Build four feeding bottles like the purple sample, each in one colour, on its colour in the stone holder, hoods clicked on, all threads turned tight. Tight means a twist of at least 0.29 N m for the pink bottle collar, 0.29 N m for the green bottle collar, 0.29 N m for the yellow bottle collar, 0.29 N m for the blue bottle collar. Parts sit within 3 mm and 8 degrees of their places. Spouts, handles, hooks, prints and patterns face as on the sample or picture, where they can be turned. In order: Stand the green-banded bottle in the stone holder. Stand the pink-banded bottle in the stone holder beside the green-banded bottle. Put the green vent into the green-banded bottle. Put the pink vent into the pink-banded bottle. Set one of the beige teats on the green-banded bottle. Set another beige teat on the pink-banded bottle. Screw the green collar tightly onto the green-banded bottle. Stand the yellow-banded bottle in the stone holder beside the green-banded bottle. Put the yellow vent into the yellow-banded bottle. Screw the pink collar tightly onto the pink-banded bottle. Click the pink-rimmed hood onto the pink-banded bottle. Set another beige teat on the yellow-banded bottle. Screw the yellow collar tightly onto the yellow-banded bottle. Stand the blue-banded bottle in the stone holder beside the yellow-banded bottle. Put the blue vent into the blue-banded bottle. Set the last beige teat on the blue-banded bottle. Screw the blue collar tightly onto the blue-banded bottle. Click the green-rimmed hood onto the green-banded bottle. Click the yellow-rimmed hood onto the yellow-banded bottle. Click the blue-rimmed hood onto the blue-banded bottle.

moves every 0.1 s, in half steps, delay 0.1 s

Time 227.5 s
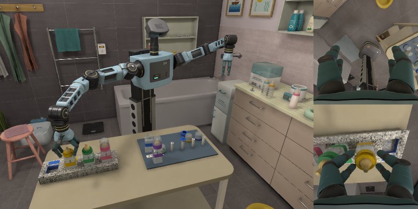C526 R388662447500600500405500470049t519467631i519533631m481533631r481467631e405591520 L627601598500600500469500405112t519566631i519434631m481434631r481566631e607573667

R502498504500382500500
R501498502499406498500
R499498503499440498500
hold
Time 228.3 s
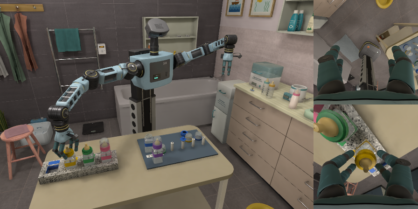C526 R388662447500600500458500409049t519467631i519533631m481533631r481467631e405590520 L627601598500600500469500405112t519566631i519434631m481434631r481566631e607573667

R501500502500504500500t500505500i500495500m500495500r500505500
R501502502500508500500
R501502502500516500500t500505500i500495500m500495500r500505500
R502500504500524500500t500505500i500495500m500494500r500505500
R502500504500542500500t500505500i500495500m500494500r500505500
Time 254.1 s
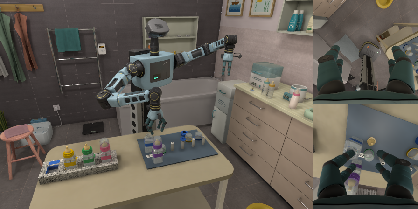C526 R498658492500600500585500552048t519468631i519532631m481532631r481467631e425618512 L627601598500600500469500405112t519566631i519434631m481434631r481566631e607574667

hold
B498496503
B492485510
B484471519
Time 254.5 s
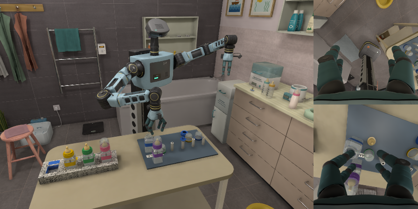C526 R498658491500600500585500552048t519468631i519532631m481532631r481467631e425618512 L627602599500600500469500405112t519566631i519434631m481434631r481566631e606574667

B479460526
B478458528
B481464524
B487478515
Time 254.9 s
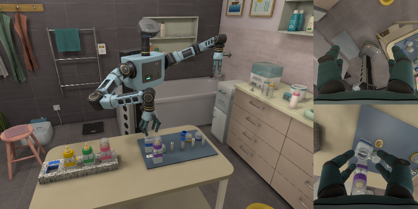C526 R488658488501600500581499558048t519468631i519532631m481532631r481467631e416617504 L608601605501600500476500403112t519566631i519434631m481434631r481566631e587574671

hold
hold
hold
hold
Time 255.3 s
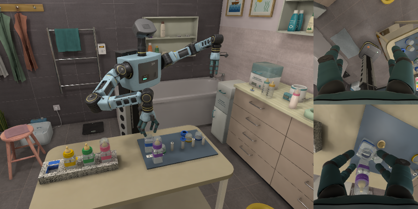C526 R488658488500600500580500560048t519468631i519532631m481532631r481467631e414618501 L607602606500600500478500402112t519566631i519434631m481434631r481566631e579574673

hold
hold
hold
hold
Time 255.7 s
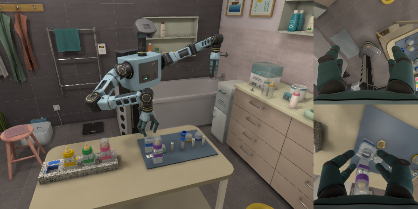C526 R487658487500600500580500560048t519468631i519532631m481532631r481467631e413618501 L606601606500600500478500402112t519566631i519434631m481434631r481566631e580574673

hold
hold
hold
hold
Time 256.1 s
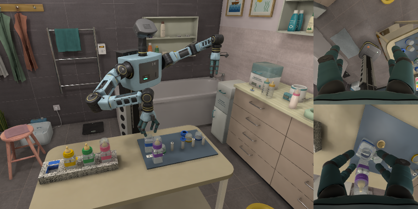C526 R488658488500600500580500560048t519468631i519532631m481532631r481467631e413618501 L606602606500600500478500402112t519566631i519434631m481434631r481566631e580574673

R498504501t500505500i500495500m500495500r500505500
R501508502
R501512502t500505500i500495500m500495500r500505500
R499512503t500501500i500499500m500499500r500501500
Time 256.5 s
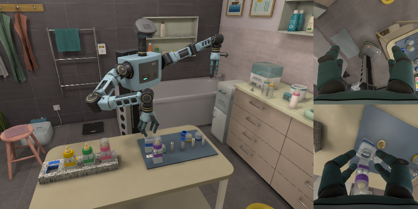C526 R488659488500600500580500560041t519472631i519529631m481529631r481471631e413618501 L606602606500600500478500402112t519566631i519434631m481434631r481566631e580574673

R498510501t500505499i500493499m500493499r500507499
Rt500502500i500498500m500498500r500503500
R498502501t500505499i500493499m500493499r500507499
Rt500499500i500501500m500501500r500499500
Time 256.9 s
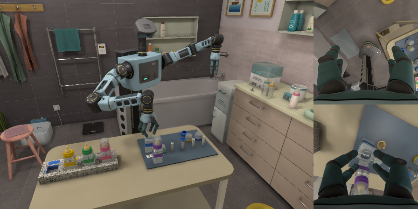C526 R488660488500600500580500560033t519475631i519525631m481525631r481475631e413618501 L606601606500600500478500402112t519566631i519434631m481434631r481566631e580574673

hold
hold
R499510503
R499522503500498500500
R499526503
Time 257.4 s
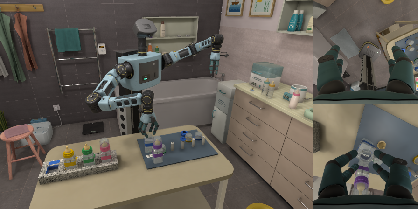C526 R488661488500600500580500560035t519475631i519525631m481525631r481475631e413618501 L606601606500600500478500402112t519566631i519434631m481434631r481566631e580574673

R498524501
R498516501
hold
hold
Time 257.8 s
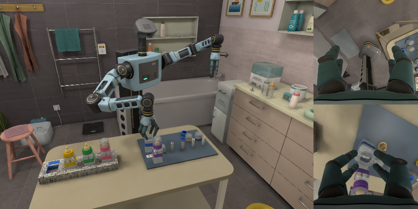C526 R488665488500600500580500561035t519475631i519525631m481525631r481474631e413619502 L606601606500600500478500402112t519566631i519434631m481434631r481566631e580574673

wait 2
Rt500504500i500496500m500496500r500504500
hold
Rt500504500i500496500m500496500
Rt500504500i500496500m500496500r500504500
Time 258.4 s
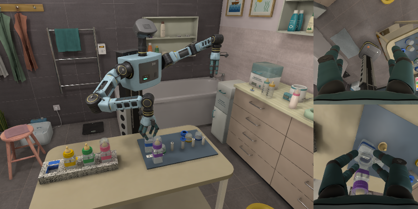C526 R488665488500600500580500561030t519477631i519523631m481523631r481477631e413620502 L606602606500600500478500402112t519566631i519434631m481434631r481566631e580574673

Rt500504500i500496500m500496500
Rt500504500i500496500m500496500r500504500
Rt500504500i500496500m500496500r500504500
Rt500504500i500496500m500496500
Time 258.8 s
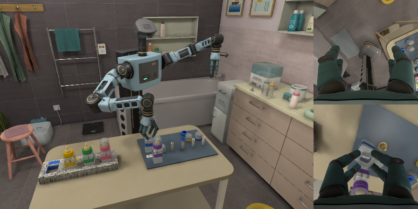C526 R488665488500600500580500561021t519482631i519519631m481519631r481481630e413620502 L606601606500600500478500402112t519566631i519434631m481434631r481566631e580574673

Rt500499500i500496500m500501500r500504500
Rt500501499i500498499m500497499r500502499
Rt500505499i500493498m500492498r500507498
Rt500509497i500489496m500487496r500511496
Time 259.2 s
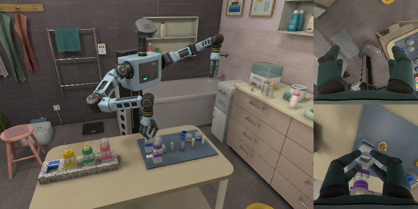C526 R488665488500600500580500561018t519483631i519517631m481518631r481483631e413620502 L606601606500600500478500402112t519566631i519434631m481434631r481566631e580574673

R498494501i500488496r500512496
R498486501m500489496
R498470501
R496452502
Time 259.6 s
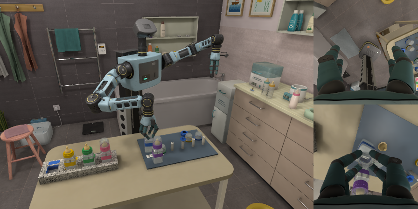C526 R488664488500600500580500561014t519485630i519515631m481516631r481484630e413619502 L606601606500600500478500402112t519566631i519434631m481434631r481566631e580574673

R493426499e503472486
R488402497e498446479
R475376493e491426478
R460356487e480416483
